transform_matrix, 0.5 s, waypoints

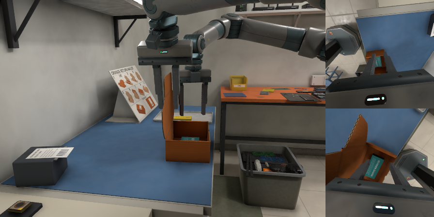R 630 -45 126, 1 0 -100, -95 -31 -1, 76. L 674 269 227, 1 -31 -95, 100 3 0, 29. Base. Camera 562 947 374, 18 -96 -23, -98 -18 -2
right matrix: 0.315 -0.949 0.006 0.630 -0.949 -0.315 0.004 -0.045 -0.002 -0.007 -1.000 0.126; gripper: 0.076
left matrix: -0.033 0.999 0.008 0.674 0.950 0.034 -0.310 0.269 -0.310 -0.002 -0.951 0.227; gripper: 0.029
base: 0.000 0.000 0.000

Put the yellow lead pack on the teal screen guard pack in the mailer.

right matrix: 0.828 -0.561 0.000 0.640 -0.561 -0.828 -0.002 -0.204 0.001 0.002 -1.000 0.127; gripper: 0.073
left matrix: -0.034 0.999 0.008 0.673 0.951 0.035 -0.308 0.269 -0.308 -0.002 -0.951 0.227
